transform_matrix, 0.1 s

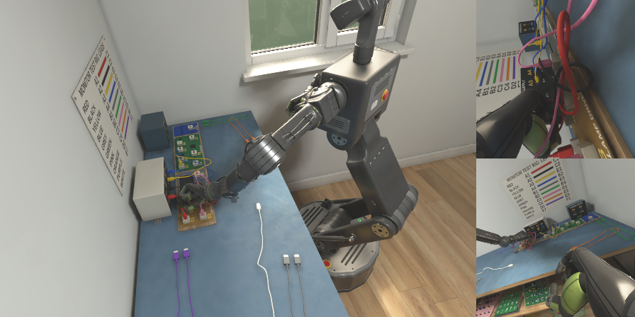R 275 0 134, -49 72 -50, 82 57 0, 9, tips 18 30 106, 18 64 108, 7 43 74, -10 40 66, -21 39 59. L 345 670 42, 26 83 -49, -96 26 -7, 1, tips 14 -35 106, 18 -57 110, 7 -45 63, -10 -43 56, -22 -42 51. Base. Camera -378 1005 898, 56 -52 -65, -72 -68 -9
right matrix: -0.283 0.824 -0.492 0.275 0.407 0.567 0.716 0.000 0.869 0.003 -0.495 0.134; gripper: 0.009; thumb: 0.018 0.030 0.106; index: 0.018 0.064 0.108; middle: 0.007 0.043 0.074; ring: -0.010 0.040 0.066; little: -0.021 0.039 0.059
left matrix: -0.073 -0.962 0.264 0.345 -0.492 0.265 0.829 0.670 -0.868 -0.070 -0.492 0.042; gripper: 0.001; thumb: 0.014 -0.035 0.106; index: 0.018 -0.057 0.110; middle: 0.007 -0.045 0.063; ring: -0.010 -0.043 0.056; little: -0.022 -0.042 0.051
base: 0.000 0.000 0.000

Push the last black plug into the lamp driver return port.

right matrix: -0.281 0.824 -0.493 0.275 0.408 0.567 0.715 0.000 0.869 0.000 -0.495 0.134; thumb: 0.017 0.029 0.106; index: 0.017 0.064 0.108
left matrix: -0.080 -0.962 0.260 0.342 -0.491 0.265 0.830 0.669 -0.868 -0.061 -0.493 0.034; gripper: 0.000; thumb: 0.021 -0.058 0.090; index: 0.024 -0.034 0.091; ring: -0.011 -0.044 0.055
